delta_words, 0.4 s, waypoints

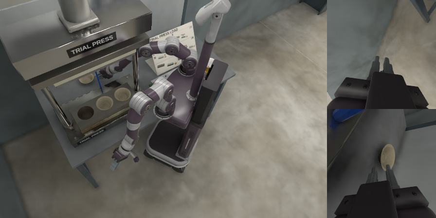R -411 1342 1084, -79 61 4, -61 -79 3, 26. L -203 1296 380, -47 70 -54, 46 71 54, 15. Base. Camera 2209, 6 85 52, 100 -7 0

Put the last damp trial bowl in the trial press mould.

R left 39 down 27 away 2 tipleft 1 L right 0 B500500500
